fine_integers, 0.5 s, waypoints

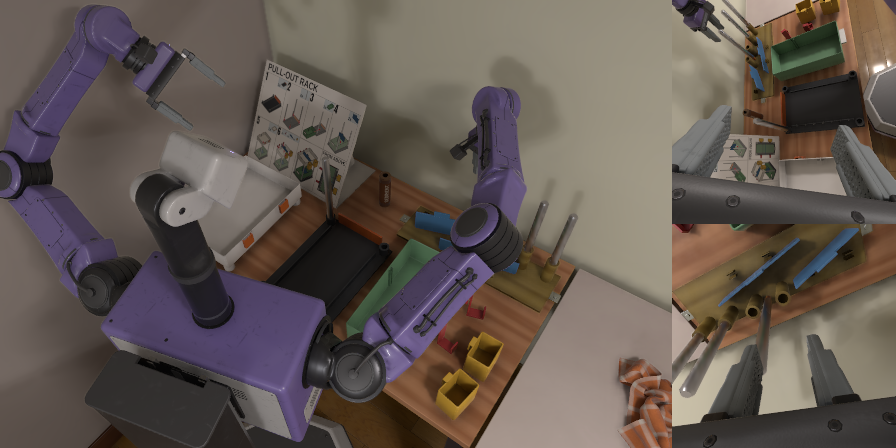R 642 -360 287, 12 -7 -99, 52 85 1, 43. L 402 187 548, 12 -70 -71, -73 42 -54, 94. Base. Camera -278 -378 1186, 58 26 -77, 35 -94 -5
64173,-35994,28741,8181,28965,-463,4287,40232,18738,54756,11586,-24708,10872,9400,0,0,0

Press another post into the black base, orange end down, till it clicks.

64651,-40636,28539,7166,29083,-532,4288,40256,18751,54745,11587,-24708,10865,9400,1,0,1
